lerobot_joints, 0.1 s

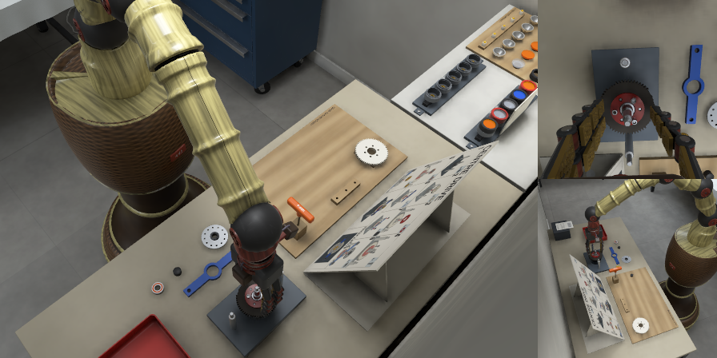R joints 20 31 26 70 0 53 78, 679 -231 102, 0 0 -100, -99 14 0, 65. Torso joints 245. Base. Camera 908 -507 1039, -34 45 -83, 79 61 1
{"j1.pos": 19.6, "j2.pos": 31.5, "j3.pos": 26.1, "j4.pos": 69.6, "j5.pos": -0.2, "j6.pos": 52.5, "j7.pos": 78.4, "grip.pos": 49, "t1.pos": 244.6, "forward.pos": 0.0, "left.pos": 0.0, "turn_left.pos": 0.0}

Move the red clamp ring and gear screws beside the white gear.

{"j1.pos": 19.6, "j2.pos": 32.0, "j3.pos": 26.6, "j4.pos": 69.7, "j5.pos": -0.1, "j6.pos": 51.3, "j7.pos": 78.4, "grip.pos": 49, "t1.pos": 244.7, "forward.pos": 0.0, "left.pos": -0.1, "turn_left.pos": 0.0}
